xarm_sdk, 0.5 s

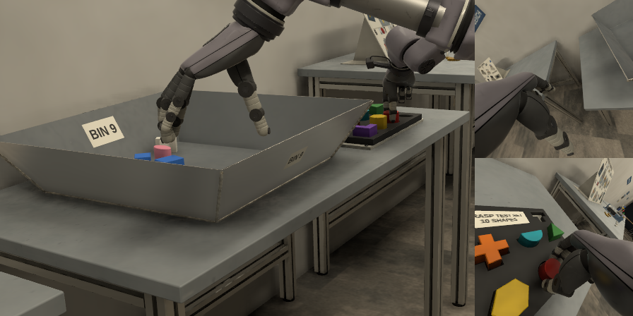R 153 -567 762, 2 2 -100, 0 -100 -2, 37, tips 15 19 125, 23 71 126, 5 70 126, -12 42 56, -28 39 51. L 487 386 955, 0 0 -100, -100 0 0, 96, tips 15 12 123, 26 -105 124, 5 -106 125, -16 -106 122, -40 -102 103. Base. Camera 371 1246 1149, 10 -96 -26, -99 -9 -6
right.set_servo_cartesian([152.8, -567.5, 762.1, -179.0, -1.0, 0.0])
right.set_gripper_position(325)
right.move_thumb(15.1, 18.6, 124.6)
right.move_index(22.6, 70.9, 125.7)
right.move_middle(5.0, 69.9, 125.7)
right.move_ring(-11.7, 42.1, 55.6)
right.move_little(-27.6, 39.3, 51.3)
left.set_servo_cartesian([486.6, 385.6, 955.4, -180.0, 0.0, -90.0])
left.set_gripper_position(850)
left.move_thumb(15.0, 12.0, 123.1)
left.move_index(25.9, -105.4, 124.4)
left.move_middle(5.0, -106.2, 125.3)
left.move_ring(-16.1, -106.3, 121.7)
left.move_little(-39.7, -102.0, 103.2)
base.move(0.0, 0.0, 0.0)

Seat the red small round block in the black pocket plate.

right.set_servo_cartesian([169.0, -565.2, 810.9, -178.6, -0.6, -1.5])
right.set_gripper_position(520)
right.move_thumb(15.1, 8.1, 124.4)
right.move_index(23.8, 83.8, 125.8)
right.move_middle(5.0, 83.8, 125.8)
right.move_ring(-11.7, 40.2, 61.8)
right.move_little(-27.6, 38.3, 55.3)
left.set_servo_cartesian([486.6, 385.9, 955.7, -180.0, 0.0, -90.0])
